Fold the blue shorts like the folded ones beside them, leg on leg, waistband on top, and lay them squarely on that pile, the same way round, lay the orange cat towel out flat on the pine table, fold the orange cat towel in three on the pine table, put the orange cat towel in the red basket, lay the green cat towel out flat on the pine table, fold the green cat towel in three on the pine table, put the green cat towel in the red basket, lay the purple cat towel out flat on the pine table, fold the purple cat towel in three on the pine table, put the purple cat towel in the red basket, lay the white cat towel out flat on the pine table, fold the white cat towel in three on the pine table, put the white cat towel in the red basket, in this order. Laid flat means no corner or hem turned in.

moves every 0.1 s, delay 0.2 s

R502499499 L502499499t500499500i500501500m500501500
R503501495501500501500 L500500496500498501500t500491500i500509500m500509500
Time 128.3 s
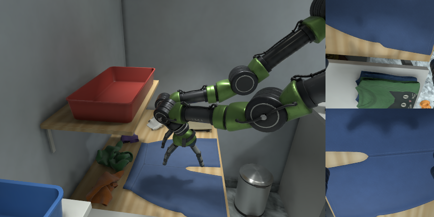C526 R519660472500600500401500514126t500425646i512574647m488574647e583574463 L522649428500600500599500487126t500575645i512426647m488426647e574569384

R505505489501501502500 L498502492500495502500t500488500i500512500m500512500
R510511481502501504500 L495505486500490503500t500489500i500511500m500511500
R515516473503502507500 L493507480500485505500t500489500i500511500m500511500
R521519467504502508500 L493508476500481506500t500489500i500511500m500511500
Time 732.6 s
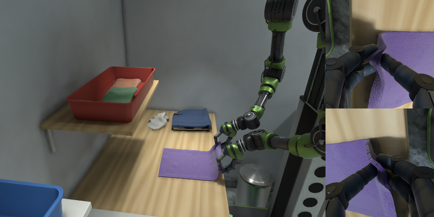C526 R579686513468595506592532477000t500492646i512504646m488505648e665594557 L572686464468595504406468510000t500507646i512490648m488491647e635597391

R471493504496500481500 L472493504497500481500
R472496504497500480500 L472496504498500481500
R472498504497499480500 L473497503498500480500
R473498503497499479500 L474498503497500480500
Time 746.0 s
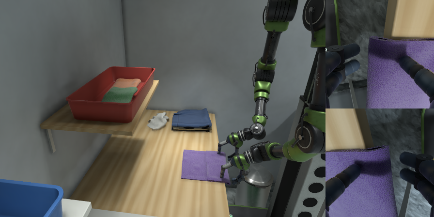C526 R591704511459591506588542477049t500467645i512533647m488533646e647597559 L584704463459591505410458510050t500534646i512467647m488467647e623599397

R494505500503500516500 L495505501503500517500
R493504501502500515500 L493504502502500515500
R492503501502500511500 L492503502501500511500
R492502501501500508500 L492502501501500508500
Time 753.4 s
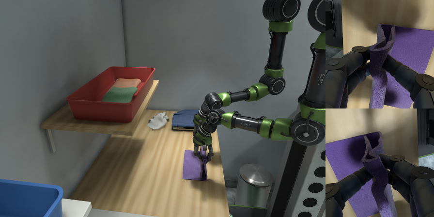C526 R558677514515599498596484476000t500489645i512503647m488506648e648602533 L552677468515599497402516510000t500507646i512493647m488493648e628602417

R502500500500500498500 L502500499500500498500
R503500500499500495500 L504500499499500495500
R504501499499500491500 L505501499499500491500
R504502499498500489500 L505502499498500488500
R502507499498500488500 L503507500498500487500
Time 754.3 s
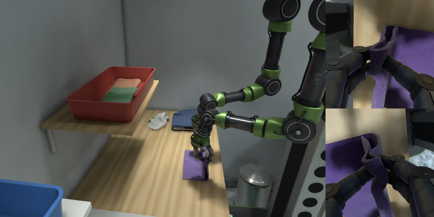C526 R559679514531595496592469476000t500489645i512503647m488506648e641602531 L554679467531595495406532510000t500507646i512493647m488493648e623602421

R483504502499500493500 L483504502499500494500t500466477
R482503503499500494500 L482504503499500495500
R482505503499500495500 L482505502499500495500
R483507503499500496500 L482506502499500495500
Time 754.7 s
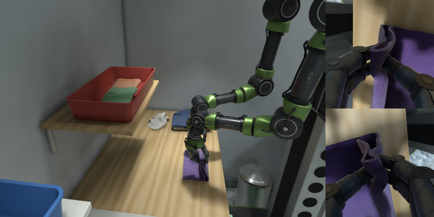C526 R554682514542591494588458477000t500489645i512503647m488506648e627602528 L548682468542591494410542509000t500507646i512493647m488493648e611601428

R483509503499500496500 L483508502499500496500
R484510503499500496500 L484510502500500496500
R485511502500500496500 L486512502500500496500
R487513502500500496500 L487513502499500496500
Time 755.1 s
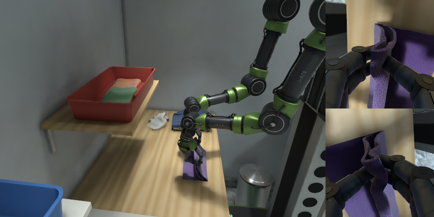C526 R548684515547588493585453477000t500489645i512503647m488506648e617600527 L542684469547588493412548509000t500507646i512493647m488493648e602599432

R488514502500500496500 L488514502499500497500
R489515502499500497500 L489514502499500497500
R490515501499500497500 L490515501500500497500
R491514501 L491515501
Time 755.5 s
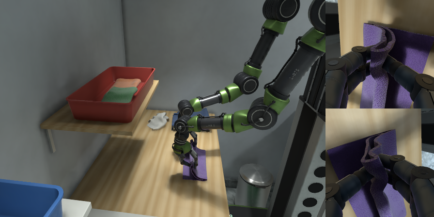C526 R544688516551586493583449478000t500490645i512503647m488506648e609598526 L538688470551586492415552509000t500507646i512493647m488493648e595597436

R493513501500500499500 L493513501500500499500
R496510501 L496510500
R498508501 L498507500500500500500
L500504499
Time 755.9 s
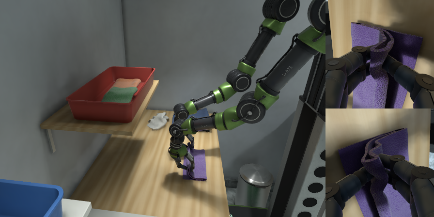C526 R540694516554584492581446478000t500490645i512503647m488506648e599594526 L535694470554584492416554508000t500507646i512493647m488493648e586592440

hold
hold
hold
R500500499 L500500501
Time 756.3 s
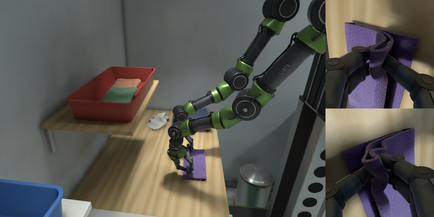C526 R539696516554584492581446478000t500490645i512503647m488506648e597593525 L534696470554584492417554508000t500507646i512493647m488493648e583591441

R499500498 L499500502
R498500498 L498500502
R498500499 L499500502
R499500499 L500500501
hold
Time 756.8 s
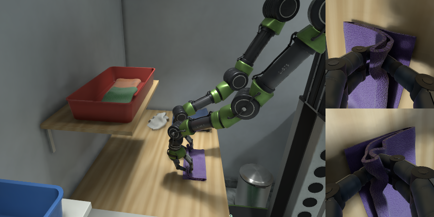C526 R539696516554584492581446478000t500490645i512503647m488506648e596592525 L533696471554584492417554508000t500507646i512493647m488493648e581590442

hold
hold
hold
hold
Rt500529483i500478487m500476486 Lt500470481i500524486m500524486
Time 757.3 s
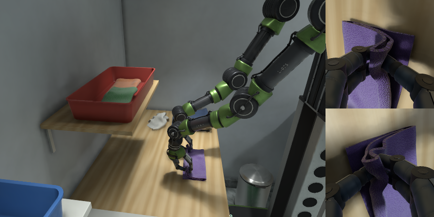C526 R538696516554584492581446478000t500490645i512503647m488506648e595592525 L533696471554584492417554508000t500507646i512493647m488493648e580589442

R500499500t500512493i500494495m500492494 L500499499t500489492i500508494m500508494
Rt500492499i500514499m500512498 Lt500511499i500489498m500489498
Rt500484501i500521500m500519499 Lt500520500i500483499m500483499
Rt500482502i500522500m500520499 L501499500t500522501i500481500m500482500
Ri500514500m500513500 Lt500514501i500487501m500488501
Rt500496500i500505500m500505500 Lt500504500i500496500m500496500
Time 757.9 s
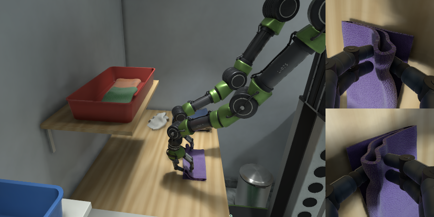C526 R538696516554584492581446478027t500477645i512521646m488521646e594592525 L533696471554584492417554508027t500522645i512479646m488479646e580589442

hold
Rt500502500i500499501m500499501 Li500501500
R500499500t500501500 L500499500
Ri500499500m500499500
R499499500
L500499499
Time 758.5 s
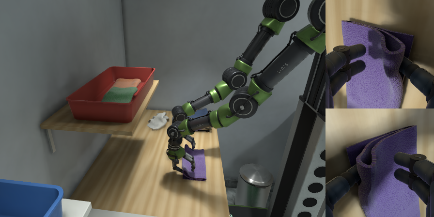C526 R538696516554584492581446478035t500474645i512526647m488525647e594591525 L532696471554584492417554508035t500527645i512475646m488475646e580589443

R499499500 L499499499
hold
R499499500 L500499500
L500499500
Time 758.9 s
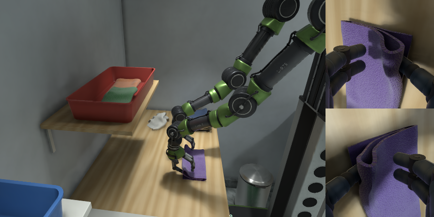C526 R538696516554584492581446478034t500474645i512525647m488525646e593591525 L532696471554584492417554508035t500527645i512475646m488475646e579589443

R500499500
L500499500
hold
R501499500
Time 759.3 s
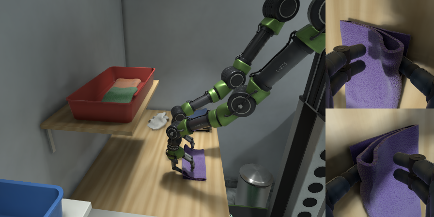C526 R537696516554584492581446478034t500474645i512525647m488525646e592591525 L532696471554584492417554508035t500527645i512475646m488475646e578588443

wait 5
R501499500
hold
hold
R497499500500500502500 L497498500500500502500
R492498501501500504500 L493498501501500505500
R485497502501500509500 L486497502501500509500
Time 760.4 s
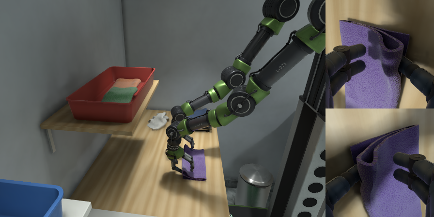C526 R537697516554584492581446478034t500474645i512525647m488525646e592590525 L531696471554584492416554508035t500527645i512475646m488475646e578588443

R482496503502500512500 L483496503502500513500
R486493503502500515500 L485493502502500515500
R492488502503500516500 L492488501503500516500
R501482501502500515500 L499482499502500515500
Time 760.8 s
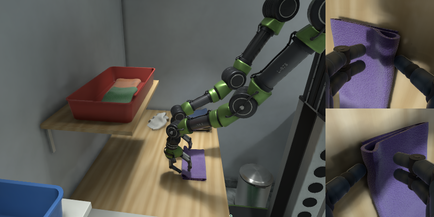C526 R532696517547588493585453477034t500474645i512525647m488525646e594591525 L527696472546588493412547509035t500527645i512475646m488475646e581589442

R507477500502500512500 L506478497502500513500
R513476500502500511500 L511477496502500511500
R517479499502500510500 L514479496502499510500
R522486498502500511500 L518485496502500510500
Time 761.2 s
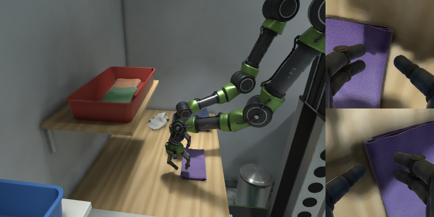C526 R531690517529596496593471476034t500474645i512525647m488525646e612599527 L525690472529596496405529510035t500527645i512475646m488475646e598598434

R525492497502500511500 L523492496501500511500
R527497496501500510500 L526497496501500510500
R528499496501500509500 L528499496501500510500
R528500496501500508500 L528500496502500508500
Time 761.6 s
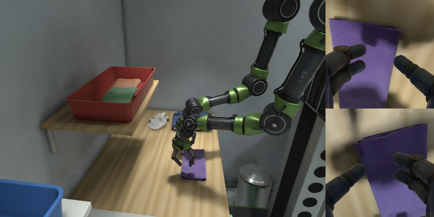C526 R536686517518598498595482476034t500474645i512525647m488525646e625601528 L530685471518598498402518510035t500527645i512475646m488475646e608601429

R528501496501500508500 L528501496502500507500
R527502495501500507500 L527502496501500507500
R527502495501500506500 L527502496501500506500
R525502496501500505500 L525502496501500506500
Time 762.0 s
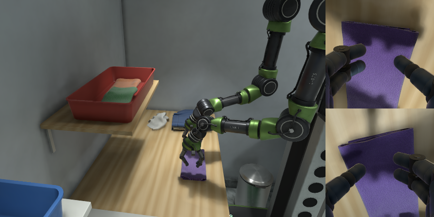C526 R545686516508600499597492476034t500474645i512525647m488525646e638602530 L539685470508600499401508510035t500527645i512475646m488475646e620602422

R522502497501500505500 L523502497501500505500
R517501497 L518502498
R513501497500500503500 L513501498500500502500
R508500498 L508501498500500501500
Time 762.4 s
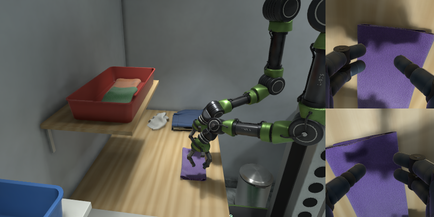C526 R554686514501600500597499476034t500474645i512525647m488525646e648602533 L547686469500600500401500510035t500527645i512475646m488475646e629602416

L504500499
hold
hold
hold
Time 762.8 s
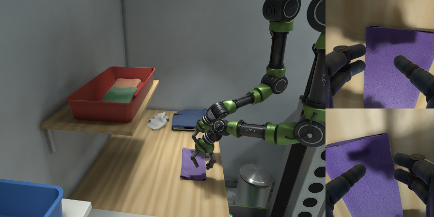C526 R557687514498600500597502476034t500474645i512525647m488525646e652601535 L551687468499600500401499510035t500527645i512475646m488475646e631602414

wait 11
R501502499t500491500i500509500m500509500 L502502500t500509500i500491500m500491500
R501505498t500487500i500513500m500513500 L502505501t500512500i500487500m500487500
R501509496 L503509501t500511500
R501512495 L504512501
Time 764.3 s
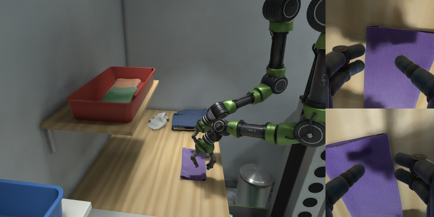C526 R557687514498600500597502476042t500470645i512529647m488529647e652601535 L551687468499600500401499510042t500530645i512471646m488471647e631602414

R501514496 L504514501
R501514497 L504514501m500499500
R502514498 L503514500
R502514498500499500500 L503514500
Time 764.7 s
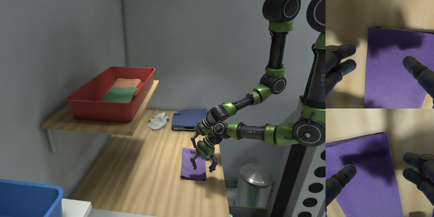C526 R557691512499600500597501476059t500461645i512537647m488537646e650601535 L552691469499600500401499510060t500539645i512462646m488462646e630602415

R502513499 L503514500500500501500
R502512500 L503512500
R502510500 L502510500
R502507500 L501507499
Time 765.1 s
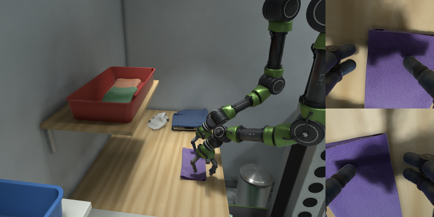C526 R557696512499600500597501476060t500461645i512538646m488538646e648602534 L552696469498600500401498510060t500539645i512462646m488462646e629602416

hold
hold
hold
R501500500 L501500500
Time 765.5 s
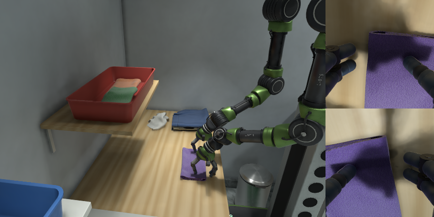C526 R558699512499600500597501476060t500461645i512538646m488538646e647602534 L553699469498600500401498510060t500539645i512462646m488462646e628602416

R501502500 L501502500
R501504500 L501503500
R500504500 L501503500
R500504500 L501503500
R501503500
hold
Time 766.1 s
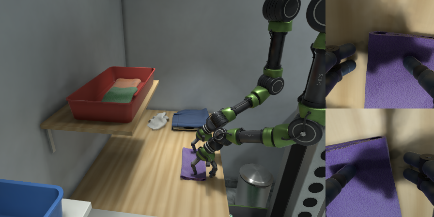C526 R558700512499600500597501476060t500461645i512538646m488538646e646602533 L553700469498600500401498510060t500539645i512462646m488462646e627602417

hold
R502501500
R506501499 L505500499
R512501498 L511501498
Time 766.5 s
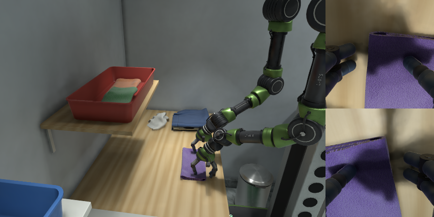C526 R558700512498600500597502476059t500461645i512538646m488538646e646602533 L553700469498600500401498510060t500539645i512462646m488462646e627602417

R520501497 L519501497
R527501496 L525501496t500500501
R531501496 L530500495
R532501495t500502500 L530500495
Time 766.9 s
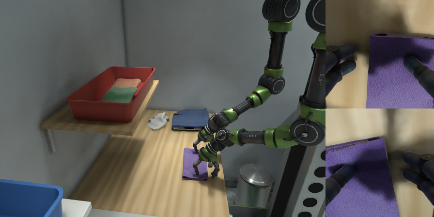C526 R561700511498600500597502477061t500459645i512538646m488538646e648602534 L556700468498600500401498510061t500540645i512462646m488462646e629602415

R532502495t500502501 L531501495
R532502495t500503501 L530501496t500498500
R532501496 L530502495
R533501496t500503500 L530501495t500497499
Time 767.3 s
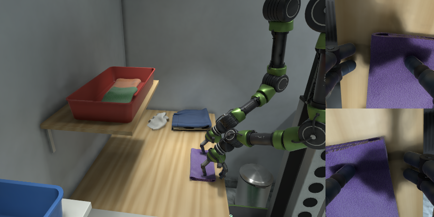C526 R573701510498600500597502477061t500459646i512538646m488538646e656600540 L568700467497600500401497510062t500541646i512462646m488462646e634601408

R533502496t500503500 L530501495
R532502495 L530501495
R530502496 L528501496t500498500
R527501496t500503499 L525501496
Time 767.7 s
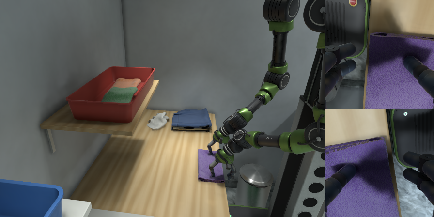C526 R583701508498600500597502477060t500460646i512538646m488538646e660598547 L577700465497600500401497510060t500539645i512462646m488462646e635599401

R522502497 L519501497
R516502498 L514501498
R510502499 L509501499
hold
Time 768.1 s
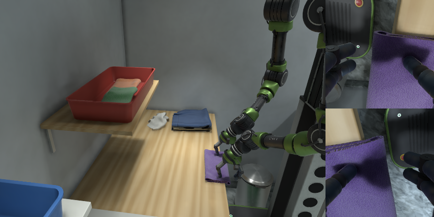C526 R590701507498600500597502477059t500462645i512538646m488538646e661597551 L584700464497600500401497510060t500539645i512462646m488462646e634599397

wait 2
Rt500501501
Rt500500501
R501500500500501501500 L500500499501500501500
R500498500501501504500 L500499499501501504500
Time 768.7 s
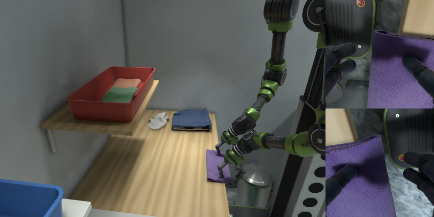C526 R592701507498600500597502477059t500462645i512538646m488538646e660597553 L586700464498600500401498510060t500539645i512462646m488462646e634598396

R500499500502501509500 L500499500502501509500
R500501500502501514500 L501502500502500514500t500500501
R501504499503500517500t500499500 L501504500503500518500
R501506499503500519500 L501506500503500519500
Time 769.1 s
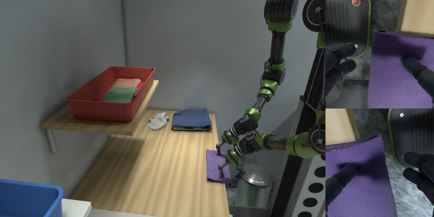C526 R592700507492600502597509476058t500462646i512538646m488538646e659596555 L586700464491600501401491511059t500538645i512462646m488462646e633598395

R500506499503500520500 L500506501503501520500t500501500
R499507499502500520500 L499507501503500520500
R497507500502500520500 L498507502504500520500
R496507500503500520500t500499499 L496507502504500520500
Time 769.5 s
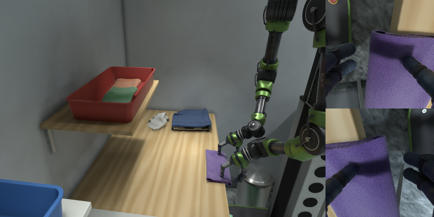C526 R591702507467594506591533476059t500462646i512538646m488538646e648597559 L585702464466594505407466510060t500539646i512462646m488462646e624599395

R494506500503500520500 L495506502503500519500t500501499
R493506500503500520500 L493506501503500519500
R491506501503499518500 L492506501502500518500
R490505501502500516500 L490505502502501516500
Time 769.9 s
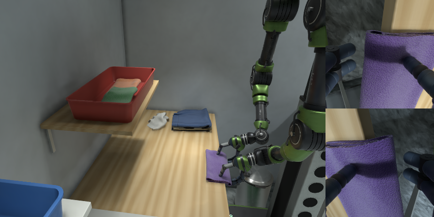C526 R589704507448585508582552477060t500461645i512538646m488538646e642599554 L583704464448585508415447508060t500539646i512462646m488462646e621600402

R489504501502500512500t500500501 L489503502502501512500
R490502501501500508500 L490502502501500508500
R493501501501500504500 L493501501
hold
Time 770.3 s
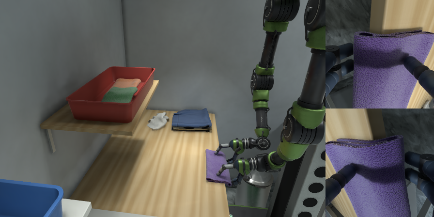C526 R585706508433574509571567479060t500461645i512538646m488538646e638601543 L579706465433574510426433507061t500540645i512462646m488462646e622602414

R499500500 L499500500
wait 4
L500501500
hold
hold
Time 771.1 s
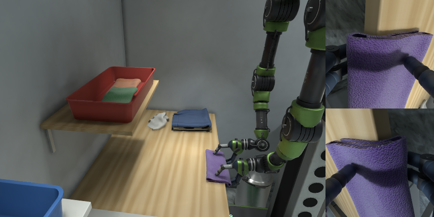C526 R584706508432572510570569479060t500461646i512538646m488538646e638602540 L578706465432572510428431507061t500540645i512462646m488462646e622602418

L500500500
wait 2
R501499500t500505500i500495500m500495500 L501498500t500495500i500505500m500505500
R502497500 L502497500
R502496499t500505500i500495500 L502496499m500505500
